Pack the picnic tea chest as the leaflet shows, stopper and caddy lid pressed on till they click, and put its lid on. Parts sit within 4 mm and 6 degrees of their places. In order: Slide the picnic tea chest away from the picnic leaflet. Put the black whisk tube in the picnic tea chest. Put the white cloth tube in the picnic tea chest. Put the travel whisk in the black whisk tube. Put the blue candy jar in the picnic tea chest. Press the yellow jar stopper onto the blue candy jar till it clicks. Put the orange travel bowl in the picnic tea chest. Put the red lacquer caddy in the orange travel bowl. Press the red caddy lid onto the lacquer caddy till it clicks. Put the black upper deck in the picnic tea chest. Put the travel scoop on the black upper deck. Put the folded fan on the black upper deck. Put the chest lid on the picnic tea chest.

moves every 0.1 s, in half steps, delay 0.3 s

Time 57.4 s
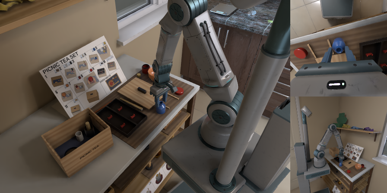C542 R514707461501600500426501432042e530568427

hold
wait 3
R490476493499504502500
R476450483499510502500
R453440466500518500500
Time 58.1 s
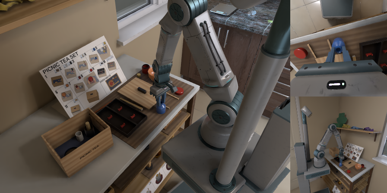C542 R514707461501600500426501432023e530568427

R432442454500526500500
R422446447497528500500
R421448446497528500500
R421450446500528500500
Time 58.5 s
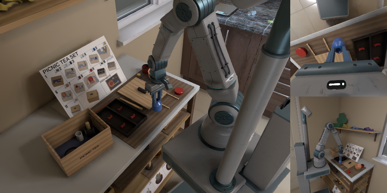C542 R507697456500600500420501440023e533564418

R417454443500530500500
R417456443497530500500e491502461
R417456443497528500500
R416458442499528502500
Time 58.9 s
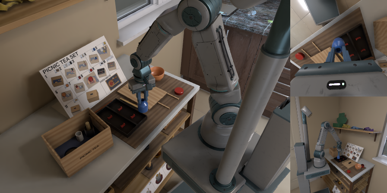C542 R489686445501600501409501459023e535561406

R415462444500528500500
R413464443498528499500
R411466442497528500500
R413472440499528502500
